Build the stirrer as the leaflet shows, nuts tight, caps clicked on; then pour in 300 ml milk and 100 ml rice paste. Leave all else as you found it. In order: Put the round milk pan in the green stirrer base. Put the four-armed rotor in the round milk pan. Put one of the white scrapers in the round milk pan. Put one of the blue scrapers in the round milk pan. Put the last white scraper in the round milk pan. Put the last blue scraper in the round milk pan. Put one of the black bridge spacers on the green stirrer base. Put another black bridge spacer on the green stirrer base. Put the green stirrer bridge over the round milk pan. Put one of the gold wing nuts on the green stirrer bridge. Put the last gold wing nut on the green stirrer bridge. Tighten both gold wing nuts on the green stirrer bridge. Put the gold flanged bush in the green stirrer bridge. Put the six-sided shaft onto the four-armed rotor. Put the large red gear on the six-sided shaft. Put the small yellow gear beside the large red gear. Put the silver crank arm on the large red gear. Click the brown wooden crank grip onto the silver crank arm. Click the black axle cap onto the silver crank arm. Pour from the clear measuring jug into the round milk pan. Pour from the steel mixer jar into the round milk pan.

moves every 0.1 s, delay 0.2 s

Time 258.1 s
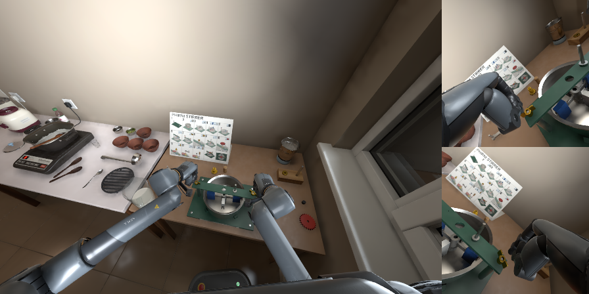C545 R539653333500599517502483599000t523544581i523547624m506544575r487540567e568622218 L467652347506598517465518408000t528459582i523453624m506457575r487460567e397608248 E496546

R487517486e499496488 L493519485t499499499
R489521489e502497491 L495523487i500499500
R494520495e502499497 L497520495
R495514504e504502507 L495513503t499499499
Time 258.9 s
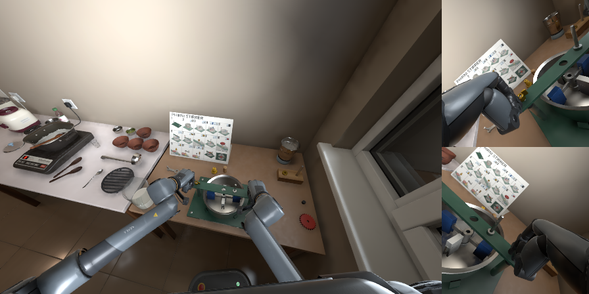C545 R533663333500599517502483598000t523544581i523547624m506544575r487540567e569622219 L462663345505598517464517408000t526458581i523454623m506457575r487460567e397609244 E496546

R511499511 L506499514
R515500508i500501501 L512500512
R517501503 L516500509
R517501496i500502501 L517500503
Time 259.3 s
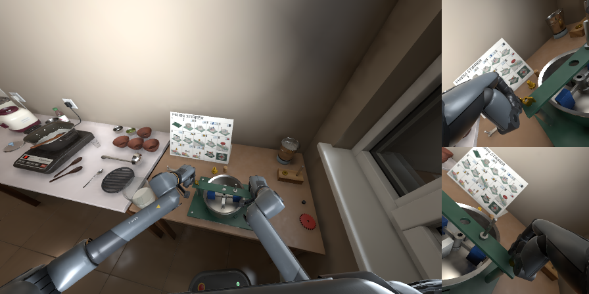C545 R536662337500599517502483598000t523544581i523546623m506544575r487540567e570623223 L463663351506598517465517408000t526458581i523455623m506457575r487460567e399609248 E496546

R515500491 L517499496i500496501e506503502
R511500487 L515499490e503503497
R506500484i500498499 L512500486i500496501
R500500483i500497499 L505500483t500499499i500496501
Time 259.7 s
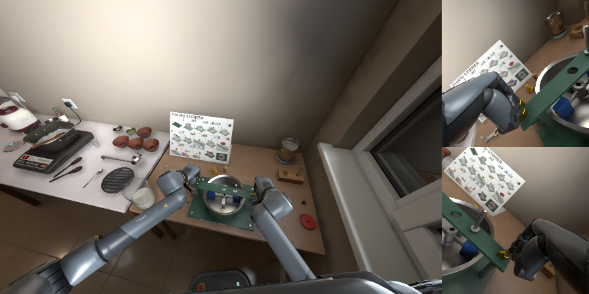C545 R543663334500599517502483598000t523544581i524551625m506544575r487540567e574621218 L470663350505598517465518408000t526458581i523453624m506457575r487460567e403612250 E496546

R494501484i500494498 L499500482
R488500487i499492497 L493500484
R482500492 L488500488
R479500498i499493497 L484500493
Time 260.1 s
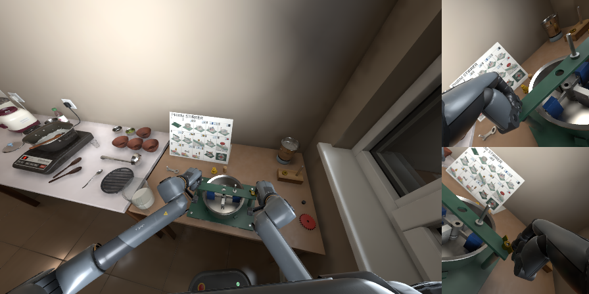C545 R542663329500599517503483598000t523544581i524552625m506544575r487540567e573620214 L470663344506598517465518408000t527457581i524451625m506457575r487460567e401612246 E496546

R480500503 L481501498i500499500
R484501509i500498500 L483500505i500501500
R490501513 L486500511
R497501516 L491500515500500500500i500501500
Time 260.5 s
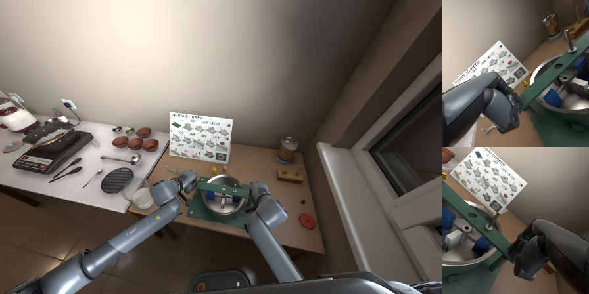C545 R535662330500598517502483598000t523544581i523542621m506544575r487540567e569621215 L465663343506598517464518408000t527457581i524451624m506457575r487460567e398610243 E496546

R503501516i500501501 L497500517
R507501513i500502501 L502500517
R512500510i500504501 L507500515
R516500505i500503501 L513500511
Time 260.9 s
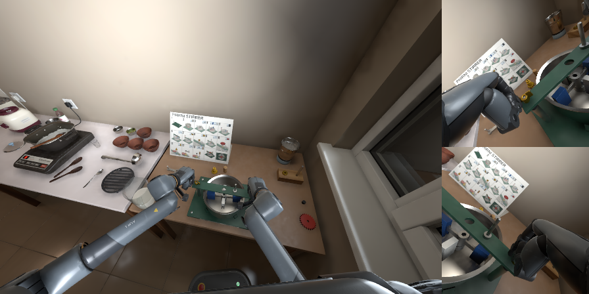C545 R535663336500599517502483599000t523543581i523545623m506544575r487540567e568623221 L463663349506598517464518408000t527457581i523455623m506457575r487460567e398609247 E496546

R517500500i500503501e512497498 L517500507
R516501494i500503501e511495493 L518500501
R514501490e508494488 L517500495i500497501
R509500486e505494485 L514500489i500497501
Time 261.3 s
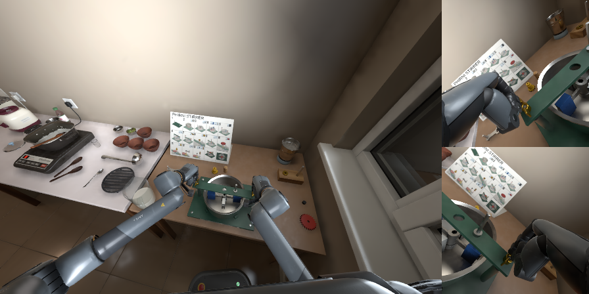C545 R540662337500599517502483599000t523543581i524547624m506544575r487540567e572622221 L467663351506598517464518408000t527457581i523455623m506457575r487460567e401610250 E496546

R504500483e502494484 L510499485t498499499
R497500483e498495485 L504499483t497499500i500499500
R493500485i500497499e496497488 L499500484i500499500
R492500491i500496499e497499493 L497500490i500501500
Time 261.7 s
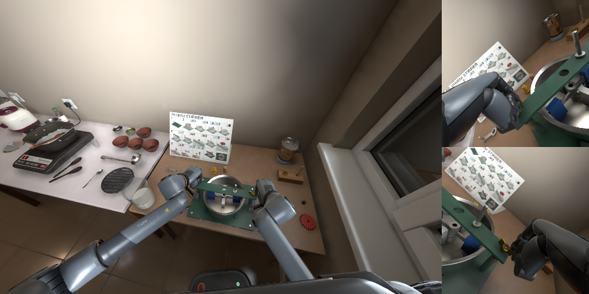C545 R543663331500599517502483598000t523544581i524551625m506544575r487540567e573620216 L471663347506598517464518408000t525456581i524449625m506457575r487460567e403612248 E496546

Ri500496499 L497500496i500504499
Ri500496499
hold
Ri500497499 L499500499i500506498
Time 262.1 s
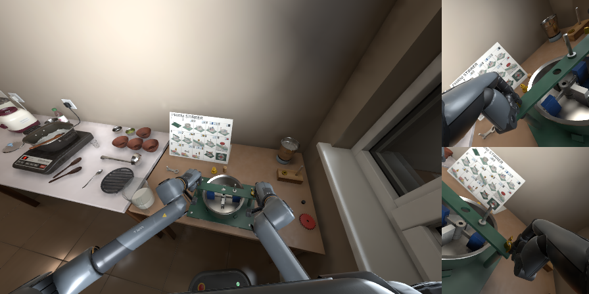C545 R541663329500599517502483598000t523544581i524549624m506544575r487540567e572619213 L470663344506598517464518408000t524456581i524446626m506457575r487460567e401612245 E496546

R494500497i500497499 L495500497i499506498
R488500496 L491500494i499507498
R484500498 L486500495i499507498
R483500503 L483500498i499509497
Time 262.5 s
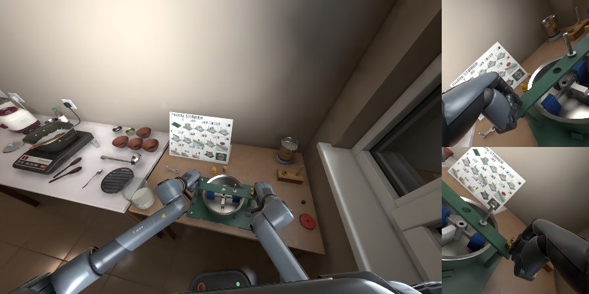C545 R539663328500599517502483598000t523544581i523547624m506544575r487540567e570620213 L468663343506598517464518408000t524456581i524449625m506457575r487460567e400612243 E496546

R485500508 L484500504i499508497
R489500513 L486500510i499507497
R495500516 L490500515
R501500516i500501500 L496500517i500503499
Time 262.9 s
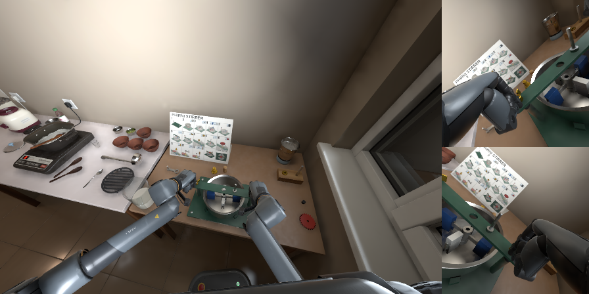C545 R534663332500599517502483598000t523543581i523545623m506544575r487540567e568622217 L463663344506598517464518408000t523457581i523456623m506457575r487460567e397609244 E496546

R506501513 L502500516
R512500510i500501500 L508500515i500499500
R516500506i500501501 L512500511i500499500
R517500501i500502501 L515500507i500499501
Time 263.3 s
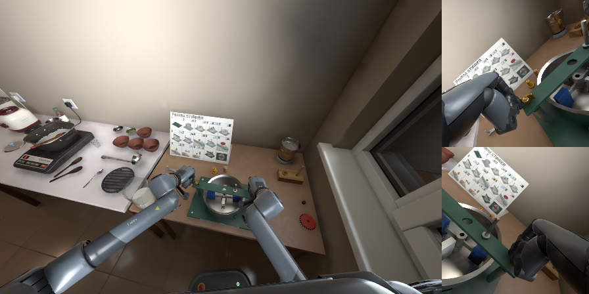C545 R535663336500599517502483599000t523543581i523545623m506544575r487540567e568623221 L463663349506598517464518408000t523457581i523457622m506457575r487460567e398609247 E496546

R516501495 L518500501
R514501490 L519499495i500496502
R510501485 L516500488e503503497
R505500483 L511500484i500499501e500502493
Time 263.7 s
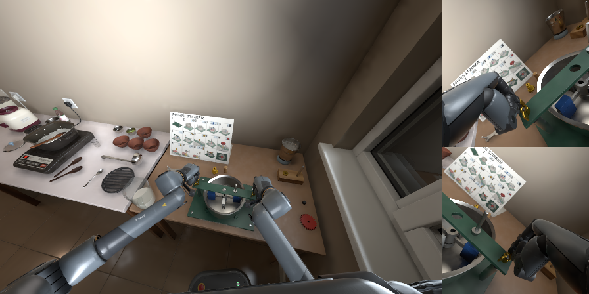C545 R542663335500599517502483598000t523544581i524549625m506544575r487540567e572622218 L469663351506598517464518408000t523456581i523456623m506457575r487460567e403612250 E496546

R498500483i500496499 L505499483
R491501485 L498500483i500500499
R486501489 L491500485
R482500493i500495498 L486500489
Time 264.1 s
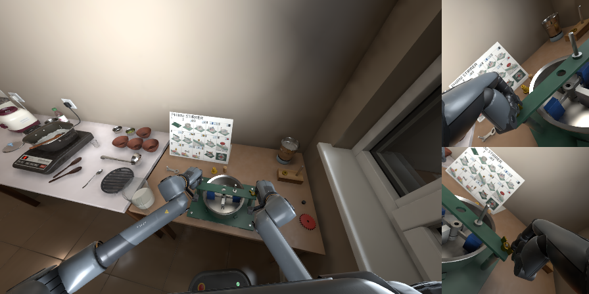C545 R542663330500599517502483598000t523544581i524551625m506544575r487540567e572620214 L471663346506598517464518408000t524456581i524452624m506457575r487460567e402612247 E496546

R478500499i500495498 L484500495i500501500
R480500506i500496499 L481501500
R485501511i500498499 L483501506i500501500
R492501514 L487500512i500503499
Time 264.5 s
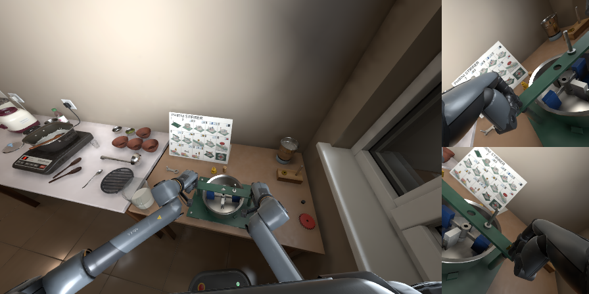C545 R536663329500598517502483598000t523544581i523544622m506544575r487540567e568620213 L466663343506598517464518408000t523456581i524451624m506457575r487460567e398611243 E496546

R499500515i500501500 L493499516
R505500515i500501500 L499500518
R509500513 L504500517
R514500509e510500507 L509500514i500499500
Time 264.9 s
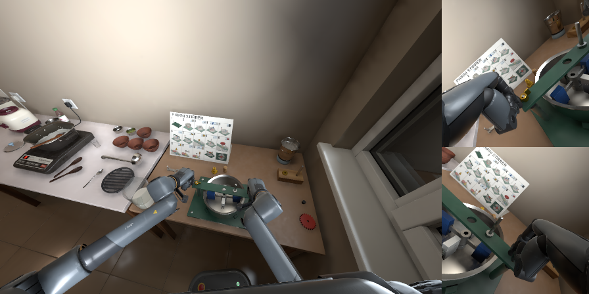C545 R534663335500599517502483599000t523543581i523545623m506544575r487540567e566623220 L462663348506598517464518408000t523456581i523455623m506457575r487460567e397609247 E496546

R517500503i500501501e512498501 L515499510i500498501
R518500498e511496495 L518500505
R516501493i500502501e509495490 L519499498i500498501
R512501488e507494486 L517500492
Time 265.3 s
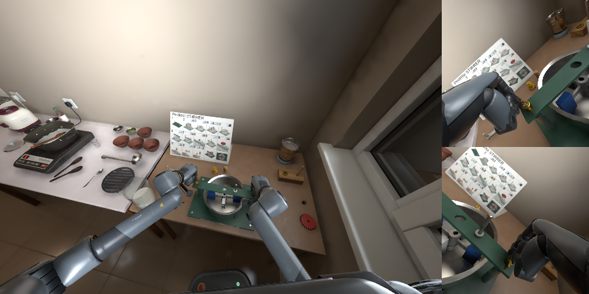C545 R539663337500599517502483599000t523543581i523546623m506544575r487540567e570623221 L466663352506598517464518408000t523457581i523454623m506457575r487460567e400610250 E496546

R507501484i500499500 L513500487
R502501482 L507500484
R495501483 L502499483
R489501485i500495498 L495500483i500503499
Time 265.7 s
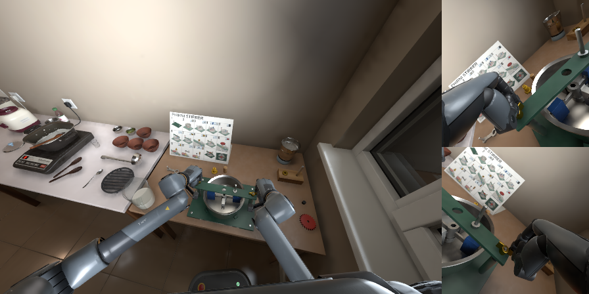C545 R543663332500598517502483598000t523544581i524551625m506544575r487540567e572621216 L471663348506598517464518408000t524456581i524451625m506457575r487460567e403612249 E496546

R484500490i500494498 L489500486
R480500495 L485500490
R481500502 L483500496i500505498
R483499508i500498499e497506513 L482501503i499506498
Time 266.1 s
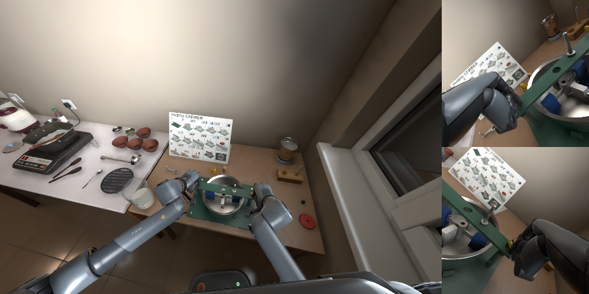C545 R538663328500599517502483598000t523544581i523547624m506544575r487540567e569620212 L468663343506598517464518408000t524456581i524449625m506457575r487460567e400612244 E496546

R487500513e503506518 L484500509i500506498
R494500516 L488500515i500505498
R499500514i500503501 L493499515i500502499
Ri500504502
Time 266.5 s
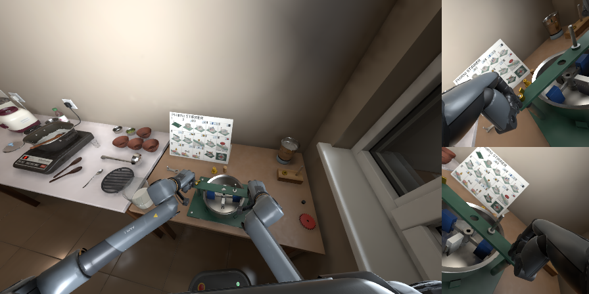C545 R533663332500598517502483598000t523544581i523542622m506544575r487540567e568622217 L462663344506598517464518408000t524456581i523454623m506457575r487460567e397609243 E496546

hold
R500501500i500504502 Li500497501
R501501500 L501500501
R503501503i500502501 L502501504i500497501
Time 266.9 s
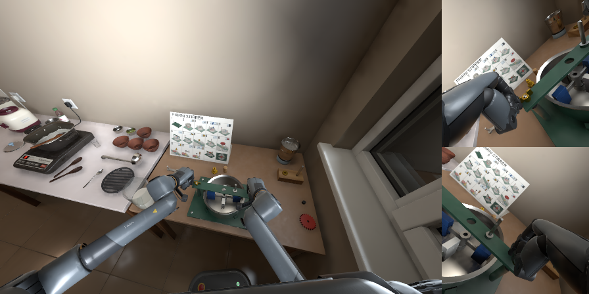C545 R533663335500599517502483598000t523544581i523545623m506544575r487540567e568623220 L461663347506598517464518408000t524456581i523457622m506457575r487460567e397608245 E496546

R505500507 L503501508
R508500509 L505501511i500495502
R510500508 L507500511
R509501506i500502501 L506500509
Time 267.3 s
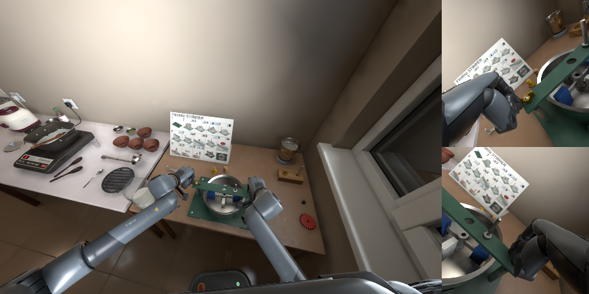C545 R534663336500599517502483598000t523544581i523546624m506544575r487540567e569623222 L462663349506598517464518408000t524456581i523458621m506457575r487460567e397609247 E496546

Li501493503
R504500503i500503501 Li501491504
hold
hold
